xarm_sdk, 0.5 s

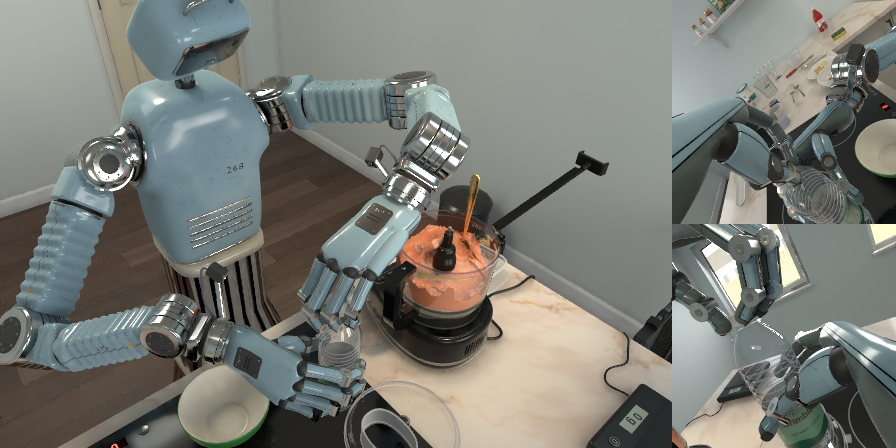R 564 -55 1117, 0 92 -40, 100 2 5, 58, tips 18 48 128, 25 123 128, 6 123 128, -12 122 123, -28 118 106. L 561 -55 1220, 0 0 -100, -12 99 0, 13, tips 21 -76 126, 25 -101 126, 6 -110 128, -11 -100 123, -28 -102 106. Camera 932 -358 1712, -62 50 -60, 63 78 0
right.set_servo_cartesian([563.7, -54.7, 1116.9, 173.4, -66.1, 97.4])
right.set_gripper_position(457)
right.move_thumb(17.7, 48.0, 128.3)
right.move_index(24.5, 122.5, 127.7)
right.move_middle(6.2, 122.5, 128.1)
right.move_ring(-11.7, 121.7, 123.0)
right.move_little(-27.6, 118.1, 106.4)
left.set_servo_cartesian([560.8, -55.1, 1220.1, -179.8, 0.1, -173.3])
left.set_gripper_position(102)
left.move_thumb(20.9, -76.1, 125.9)
left.move_index(24.8, -100.8, 126.3)
left.move_middle(6.2, -110.3, 128.4)
left.move_ring(-11.1, -99.5, 122.6)
left.move_little(-28.0, -101.6, 106.1)

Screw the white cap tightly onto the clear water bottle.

right.set_servo_cartesian([562.7, -54.3, 1116.4, 172.7, -66.2, 98.9])
right.set_gripper_position(339)
right.move_thumb(16.3, 59.0, 129.0)
right.move_index(24.5, 110.0, 126.5)
right.move_middle(6.8, 116.1, 126.5)
right.move_ring(-11.5, 120.0, 123.2)
right.move_little(-27.5, 117.9, 106.4)
left.set_servo_cartesian([561.4, -55.1, 1220.9, -179.9, 0.2, -177.8])
left.set_gripper_position(0)
left.move_thumb(17.1, -92.1, 118.9)
left.move_index(23.1, -92.2, 124.0)
left.move_middle(6.0, -97.2, 124.3)
left.move_ring(-11.1, -99.4, 122.5)
left.move_little(-28.0, -101.4, 106.1)
